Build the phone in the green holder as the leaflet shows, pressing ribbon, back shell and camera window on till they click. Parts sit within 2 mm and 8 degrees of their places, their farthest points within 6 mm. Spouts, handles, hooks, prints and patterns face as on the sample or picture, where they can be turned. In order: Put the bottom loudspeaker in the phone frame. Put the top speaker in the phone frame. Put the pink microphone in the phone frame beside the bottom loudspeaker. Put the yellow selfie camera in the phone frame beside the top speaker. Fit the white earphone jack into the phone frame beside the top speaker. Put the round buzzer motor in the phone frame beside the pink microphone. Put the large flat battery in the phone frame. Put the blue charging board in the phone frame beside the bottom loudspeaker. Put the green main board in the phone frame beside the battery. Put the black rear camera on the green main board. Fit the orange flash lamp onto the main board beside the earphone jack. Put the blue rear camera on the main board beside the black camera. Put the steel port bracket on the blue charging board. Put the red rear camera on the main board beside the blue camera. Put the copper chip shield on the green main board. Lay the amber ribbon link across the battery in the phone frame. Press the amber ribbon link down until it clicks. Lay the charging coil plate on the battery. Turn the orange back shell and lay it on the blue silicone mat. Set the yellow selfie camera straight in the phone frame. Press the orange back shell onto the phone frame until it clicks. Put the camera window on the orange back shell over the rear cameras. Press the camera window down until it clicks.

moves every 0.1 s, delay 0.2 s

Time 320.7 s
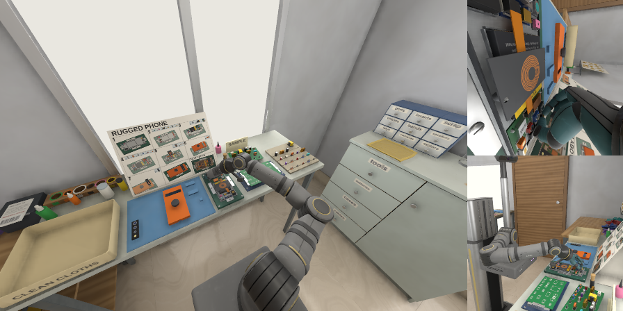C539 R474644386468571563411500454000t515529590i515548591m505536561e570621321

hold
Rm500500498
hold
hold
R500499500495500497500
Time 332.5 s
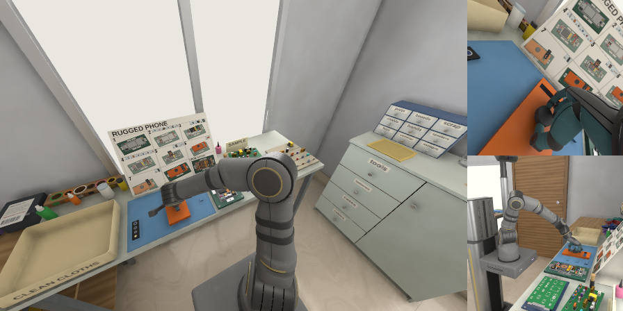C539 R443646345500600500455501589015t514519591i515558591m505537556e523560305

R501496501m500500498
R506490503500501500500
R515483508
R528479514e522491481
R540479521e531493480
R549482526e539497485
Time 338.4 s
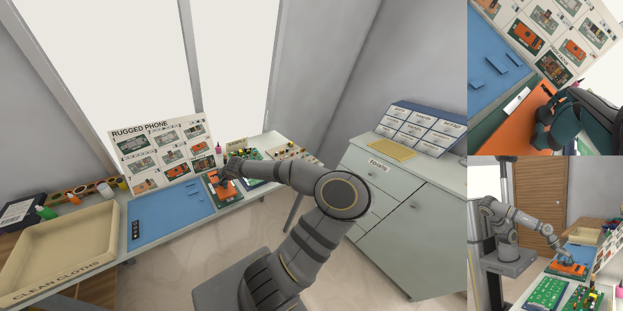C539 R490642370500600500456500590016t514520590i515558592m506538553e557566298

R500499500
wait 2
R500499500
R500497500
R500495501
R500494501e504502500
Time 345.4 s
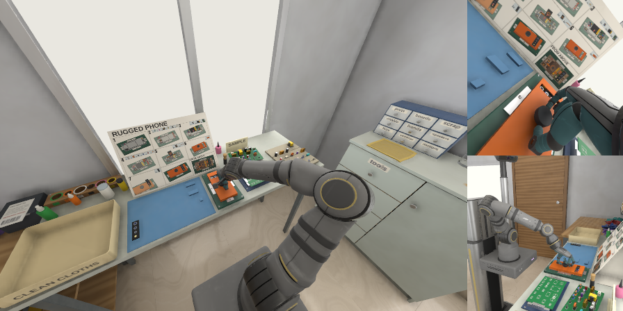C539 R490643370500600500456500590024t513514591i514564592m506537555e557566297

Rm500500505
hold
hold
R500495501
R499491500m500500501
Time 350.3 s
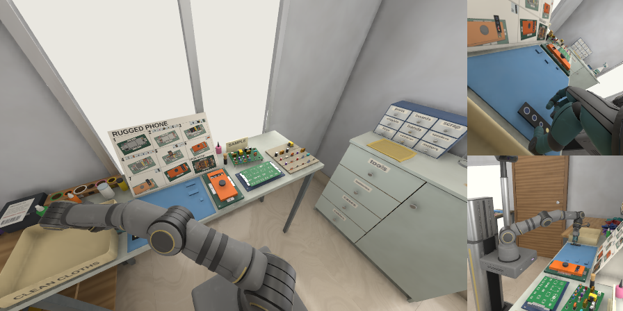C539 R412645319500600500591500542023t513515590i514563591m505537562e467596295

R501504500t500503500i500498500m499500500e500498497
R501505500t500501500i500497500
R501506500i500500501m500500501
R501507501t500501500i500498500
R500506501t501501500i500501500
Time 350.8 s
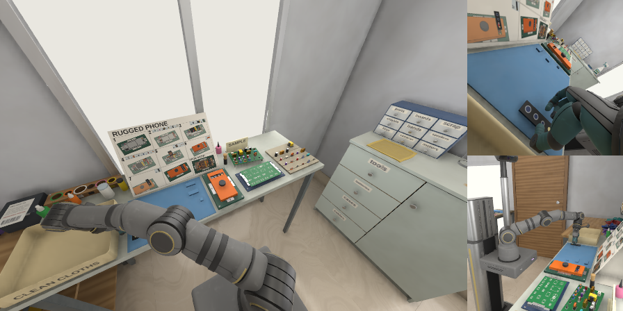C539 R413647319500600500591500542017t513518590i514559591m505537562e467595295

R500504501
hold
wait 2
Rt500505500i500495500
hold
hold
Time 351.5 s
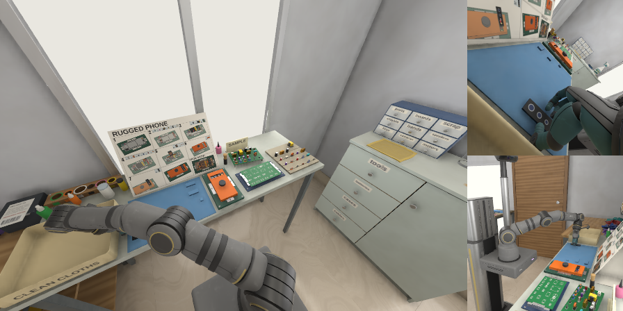C539 R412649319500600500591500542017t514519590i514560591m505537562e467595295

Ri500495500
Rt500498500i500499500
Rt500500499i501497498m500500499
Rt500502499m500500497
Rt501503499i501496499
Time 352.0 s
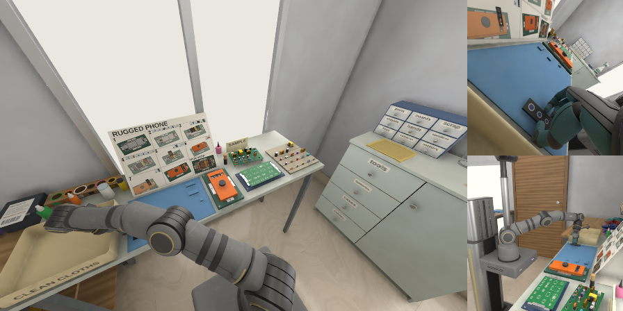C539 R412649319500600500591500542011t514523591i514555592m505537562e467595295

Rm500500497
Rt500503499m500500497
hold
Rm500500497
hold
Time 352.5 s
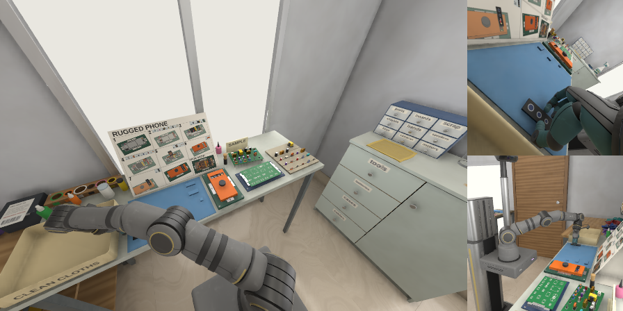C539 R412649319500600500591500542011t514522591i515555592m505537559e467595295

hold
R502497501500497500500m500500498
R504494503500493500500
R511489510500487500500
R520485519500481501500
R532484529500477500500
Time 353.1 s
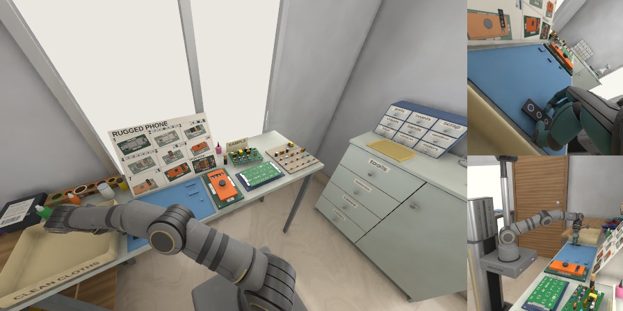C539 R413648320500600500588500547011t514523591i515555592m505537554e469592295

R541485537500475500500
R546487541500474500500
R548490543500474500500
R549492543500474500500
R550494544500474499500
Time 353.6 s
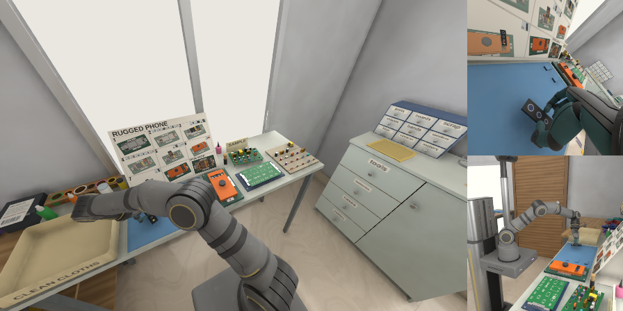C539 R425643331499600500571500571011t514523591i515555592m505537554e482576300

R550494544500474499500
R550495544500474499500
R549496544500474500500
R549497544500475500500
R549498544500475500500
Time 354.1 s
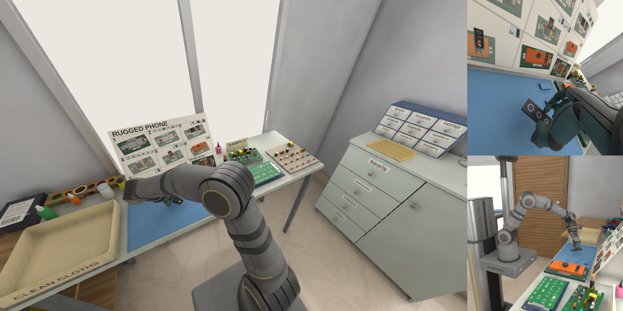C539 R444641348500600500542500591011t514523591i515555592m505537554e501562298

R549498544500475500500
R548499544500474500500
R548499545500474500500
R548500545500474500500
R548501544500474500500
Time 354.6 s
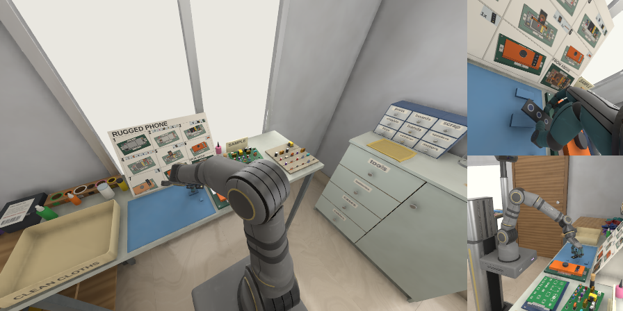C539 R464640367500600500505500600011t514523591i515555592m505537554e515556293

R544502540500474500500e524503515
R538502535501474500500
R528502526501477500500
R519502517501480500500
R510501509
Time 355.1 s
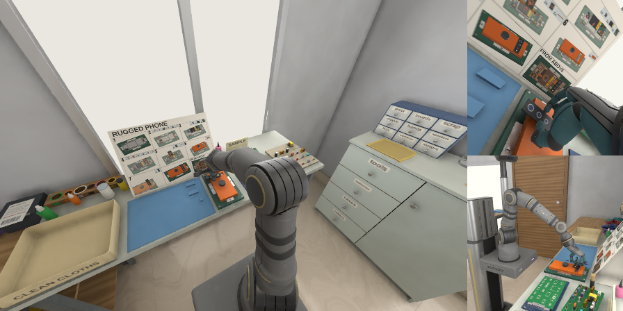C539 R481641382500600499471501596011t514523591i515555592m505537554e524557297

hold
R501500502500497500500
hold
hold
hold
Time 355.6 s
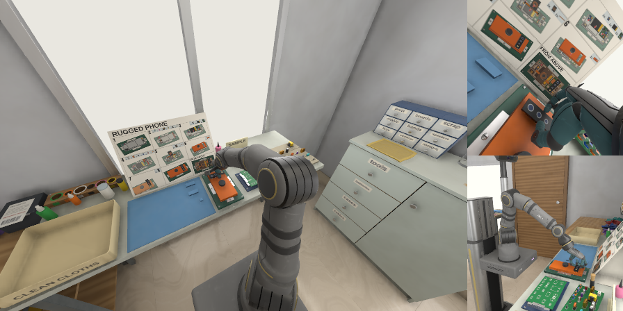C539 R483641384500600500461500592011t514523591i515555592m505537554e528558300

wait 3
R500501500
R500503499500501500500
R500504499
R500504500
hold
hold
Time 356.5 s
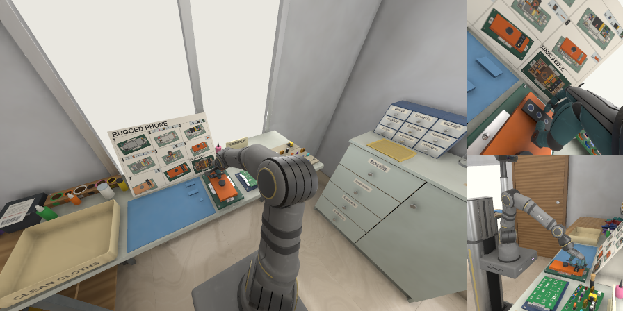C539 R483642384500600500461500592011t514523591i515555592m505537554e527558300

hold
hold
hold
R500501500
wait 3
Rt500501499i500498499
Rt501500500i500499500
Rt500499500i500501500
Rt500498500i500502500
Rt499497500i500503500
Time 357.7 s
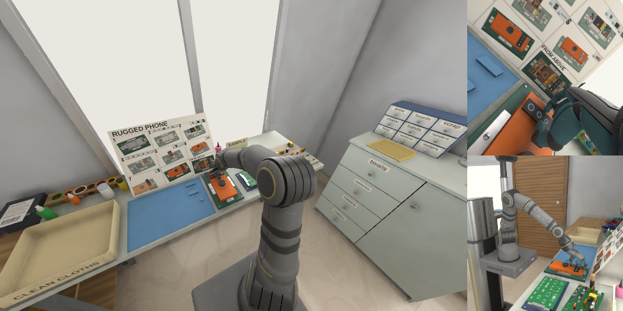C539 R483642384500600500461500592011t514523591i515555592m505537554e527558300

hold
Rt500499500i500502500m500500503
Ri499501500m500500505
Rt500501500m500500505
Rm500500505
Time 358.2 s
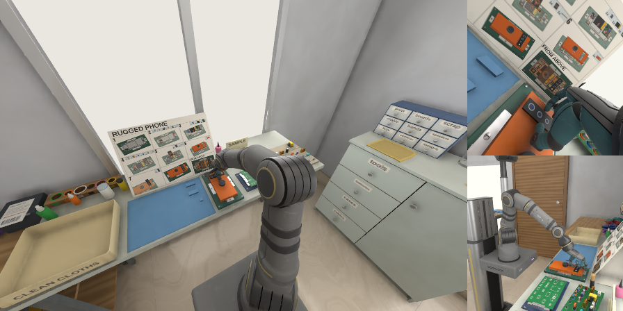C539 R483643384500600500461500592015t514520591i515558592m505537557e527558300

hold
Rm500500503
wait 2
R500498500
R500496500
hold
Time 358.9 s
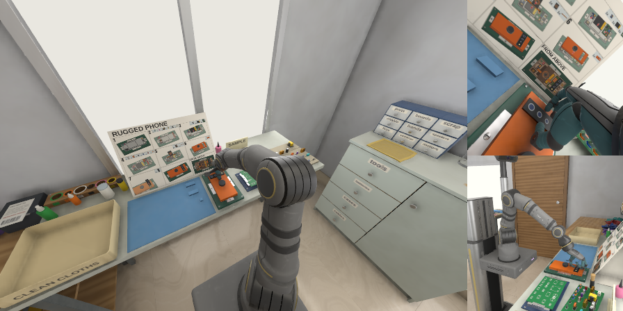C539 R483643384500600500461500592014t514521591i514558592m505537562e527558300

hold
hold
hold
R500499501500506500500t501505500i501495500
R500499501500511500500
R500499501500511500500i501495500
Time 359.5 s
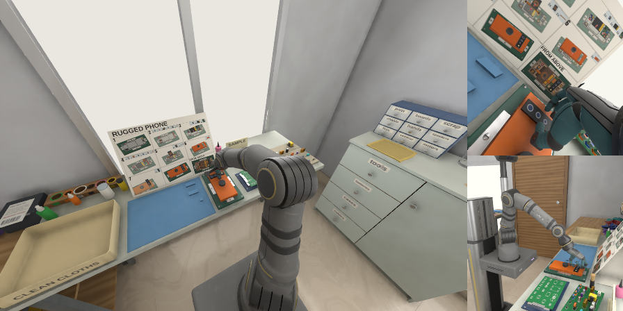C539 R483642384500600500461500592014t514521591i514558592m505537562e527558300

Ri500495500
Ri500495500
Rt500501500i501495500
Rt500502500i501495500
Rt500503500i501495500
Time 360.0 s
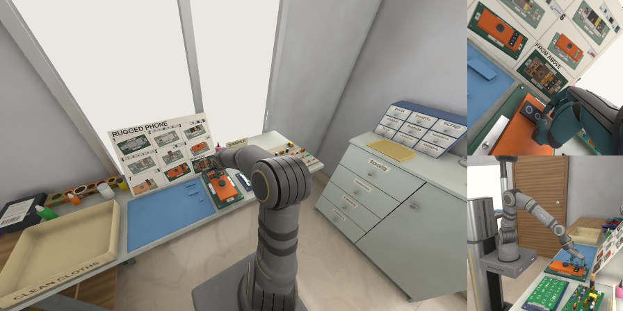C539 R483641384500600500471500596005t515526591i515550592m505537562e524557299

Rt500503500i500495500
Rt500504499i500495499
R500502500t500504500i500497499
R500504500t500504500
R500506500t500504500
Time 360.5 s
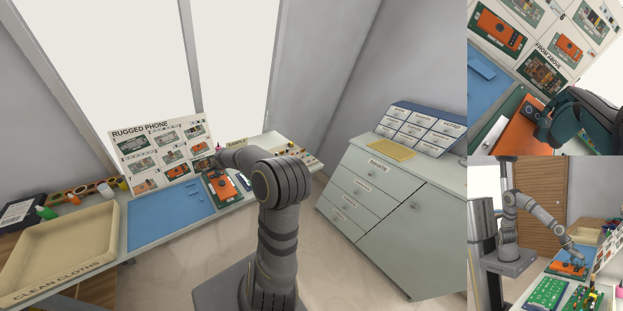C539 R483641384500600500471500596000t515530590i516543592m505537562e524557299

R500507500t500504500
R501508500t500504500
R501509500t500504500
R501510501t500500499
Rt501502499i501496499m500500498
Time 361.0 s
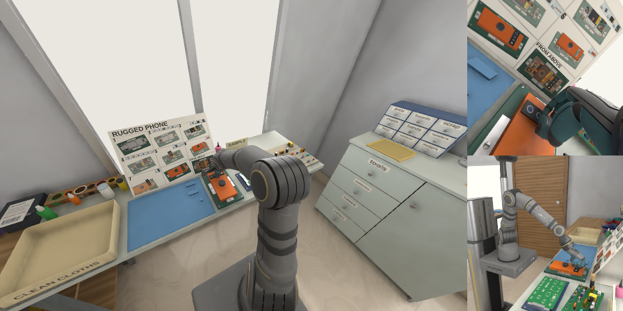C539 R482642384500600501471499596000t515533590i516543591m505537562e524557299

Rt501504498i501495498m500500497
R500508500t501505498i501495498
Rm500500497
Rm500500497
hold
hold
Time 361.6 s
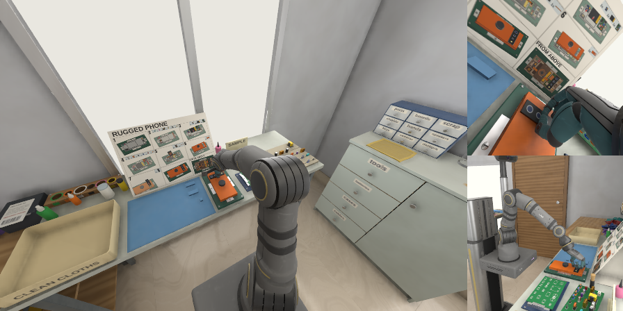C539 R483643385500600501471499596000t515533589i517542589m505537558e524558300

R500505499m500500497
R500502499
R500498499
R500494499m500500498
Rm500501498
R500495500t500505498
hold
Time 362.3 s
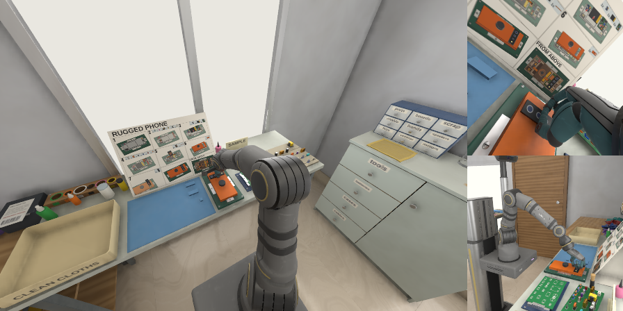C539 R483643384500600500471500596000t515533590i517542590m505537554e524557299

hold
Ri500495498
hold
R500496500t501503501i500498501
R500491500t500487512i497515513m500500503
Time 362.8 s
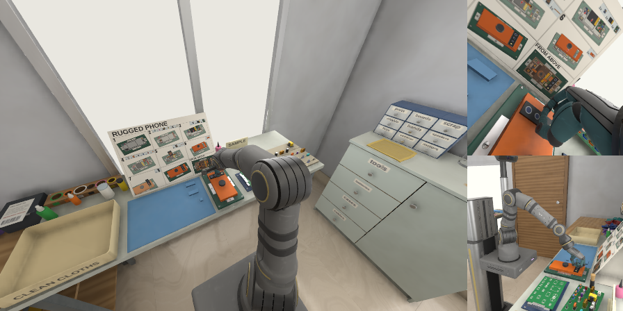C539 R483641384500600500471500596000t514533590i516542591m505538553e524557298

R500481500t499467515i495539515m500499505
R500471499t498458510i497545509m500498507
R500460494t499468503m500499507
R499452485t499482498
R497449473
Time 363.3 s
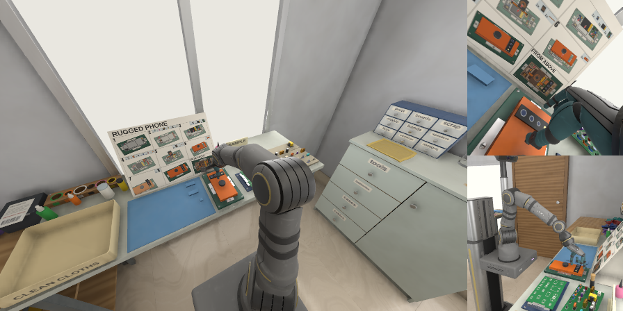C539 R483634384500600500471500596051t513496605i512585605m505536560e525556295

R496451461
R495457454
R495464452
R495473456
R496482465
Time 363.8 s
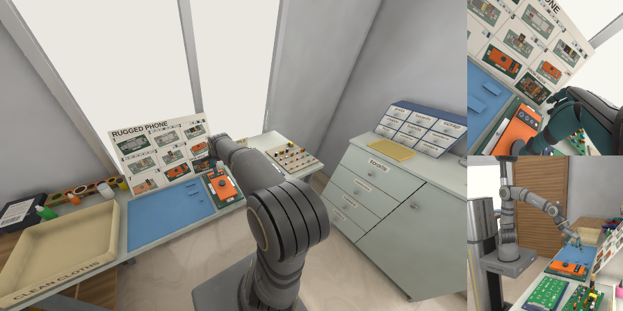C539 R481616370500600501471499596060t513490603i513588604m505536562e519552274

R498489476
R499495487
hold
hold
hold
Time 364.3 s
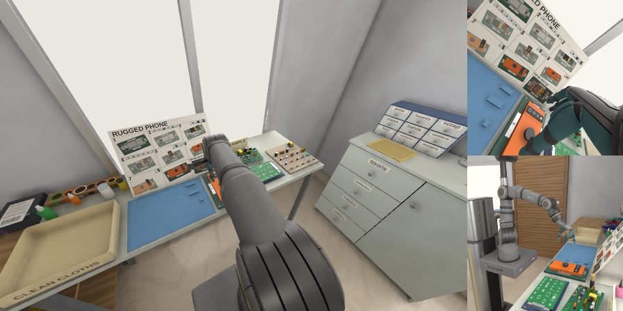C539 R480611360500600500471500596060t513489603i513588604m505536562e517554263

hold
hold
hold
hold
hold
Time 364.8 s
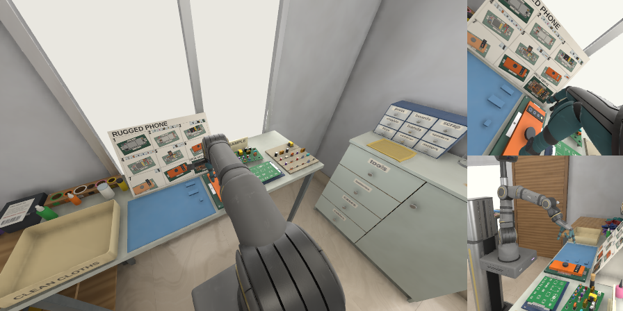C539 R480611360500600500471500596060t513489603i513588604m505536562e517554263

hold
hold
hold
hold
hold
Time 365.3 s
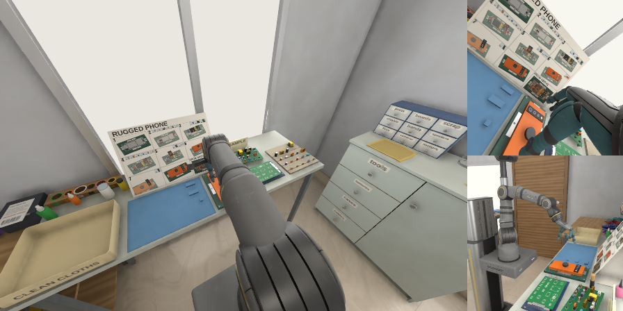C539 R480611360500600500471500596060t513489603i513588604m505536562e517554263

done
